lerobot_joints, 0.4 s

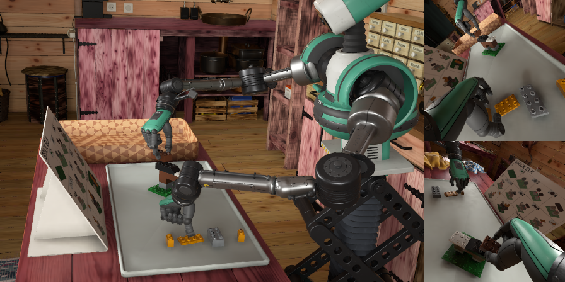R joints 68 40 -62 81 89 -61 -15, 573 -111 123, -17 15 -97, 66 75 0, 15, tips 18 25 124, 15 65 125, 6 45 62, -10 43 56, -22 42 50. L joints 49 51 -49 82 96 -66 -56, 510 229 38, -8 -3 -100, -32 95 -1, 27, tips 17 -18 106, 16 -76 108, 6 -43 74, -10 -40 66, -21 -39 60. Torso joints 247. Base. Camera 556 1507 711, -8 -95 -32, -100 7 4
{"right_j1.pos": 67.8, "right_j2.pos": 40.2, "right_j3.pos": -62.2, "right_j4.pos": 80.6, "right_j5.pos": 88.7, "right_j6.pos": -61.0, "right_j7.pos": -14.8, "right_grip.pos": 15, "right_thumb_x.pos": 18.2, "right_thumb_y.pos": 25.5, "right_thumb_z.pos": 124.2, "right_index_x.pos": 15.4, "right_index_y.pos": 65.4, "right_index_z.pos": 125.1, "right_middle_x.pos": 6.4, "right_middle_y.pos": 45.1, "right_middle_z.pos": 62.3, "right_ring_x.pos": -10.1, "right_ring_y.pos": 43.3, "right_ring_z.pos": 55.6, "right_little_x.pos": -22.0, "right_little_y.pos": 42.0, "right_little_z.pos": 50.4, "left_j1.pos": 48.5, "left_j2.pos": 51.3, "left_j3.pos": -49.3, "left_j4.pos": 82.3, "left_j5.pos": 95.8, "left_j6.pos": -66.4, "left_j7.pos": -56.4, "left_grip.pos": 28, "left_thumb_x.pos": 16.6, "left_thumb_y.pos": -17.9, "left_thumb_z.pos": 106.2, "left_index_x.pos": 16.1, "left_index_y.pos": -75.7, "left_index_z.pos": 108.0, "left_middle_x.pos": 6.3, "left_middle_y.pos": -43.4, "left_middle_z.pos": 74.4, "left_ring_x.pos": -9.9, "left_ring_y.pos": -40.0, "left_ring_z.pos": 65.8, "left_little_x.pos": -21.2, "left_little_y.pos": -39.2, "left_little_z.pos": 59.8, "t1.pos": 246.6, "forward.pos": 0.0, "left.pos": 0.0, "turn_left.pos": 0.0}

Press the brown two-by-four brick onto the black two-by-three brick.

{"right_j1.pos": 67.4, "right_j2.pos": 40.8, "right_j3.pos": -62.4, "right_j4.pos": 81.9, "right_j5.pos": 88.2, "right_j6.pos": -60.7, "right_j7.pos": -18.0, "right_grip.pos": 0, "right_thumb_x.pos": 18.3, "right_thumb_y.pos": 55.5, "right_thumb_z.pos": 113.2, "right_index_x.pos": 20.0, "right_index_y.pos": 36.0, "right_index_z.pos": 112.9, "right_middle_x.pos": 6.4, "right_middle_y.pos": 45.2, "right_middle_z.pos": 62.3, "right_ring_x.pos": -10.2, "right_ring_y.pos": 43.6, "right_ring_z.pos": 55.5, "right_little_x.pos": -21.3, "right_little_y.pos": 41.1, "right_little_z.pos": 51.1, "left_j1.pos": 47.4, "left_j2.pos": 51.7, "left_j3.pos": -49.3, "left_j4.pos": 82.7, "left_j5.pos": 95.6, "left_j6.pos": -65.6, "left_j7.pos": -56.6, "left_grip.pos": 28, "left_thumb_x.pos": 16.6, "left_thumb_y.pos": -17.7, "left_thumb_z.pos": 106.2, "left_index_x.pos": 16.3, "left_index_y.pos": -75.0, "left_index_z.pos": 108.0, "left_middle_x.pos": 6.3, "left_middle_y.pos": -43.5, "left_middle_z.pos": 73.9, "left_ring_x.pos": -10.0, "left_ring_y.pos": -40.0, "left_ring_z.pos": 65.8, "left_little_x.pos": -20.9, "left_little_y.pos": -39.2, "left_little_z.pos": 59.9, "t1.pos": 246.6, "forward.pos": 0.1, "left.pos": 0.0, "turn_left.pos": 0.0}
